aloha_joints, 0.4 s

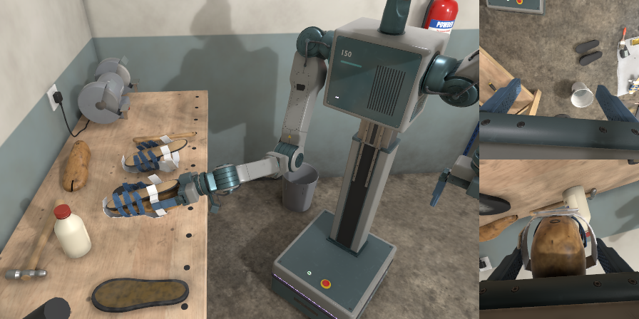R joints 26 -8 87 120 59 -118, 750 -320 141, 68 -68 -29, 73 65 20, 97. L joints -17 144 122 131 -48 25, 451 380 312, 0 0 -100, 0 100 0, 110. Torso joints 803. Camera 1165 358 856, -60 -52 -61, -66 75 0
[-0.305, 2.511, 2.135, 2.286, -0.842, 0.438, 1.00, 0.449, -0.133, 1.513, 2.096, 1.033, -2.051, 0.89, 0.803]

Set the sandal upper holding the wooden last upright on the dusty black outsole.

[-0.305, 2.509, 2.135, 2.284, -0.842, 0.439, 1.00, 0.333, -0.086, 1.672, 2.103, 1.003, -1.207, 0.80, 0.803]
